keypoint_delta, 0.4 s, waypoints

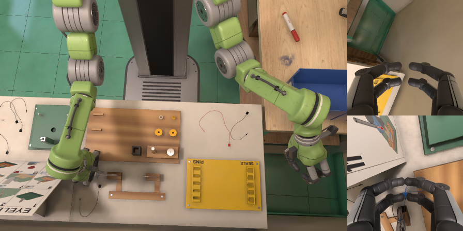R -284 961 71, -4 100 1, 26 0 97, 0, tips 18 -7 130, 18 7 130, -18 10 131, -18 -9 130. L 378 806 48, 30 81 -51, 34 -59 -73, 13, tips 18 14 131, 18 -14 131, -18 -14 131, -18 14 131. Base. Camera 976, 0 97 26, 100 0 0

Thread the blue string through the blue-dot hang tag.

R499504481504500497497501499t500501500i500499500m500497499r500503499 L540507511514479486523484485t500499500i500501500m500500500r500500500 B500500500
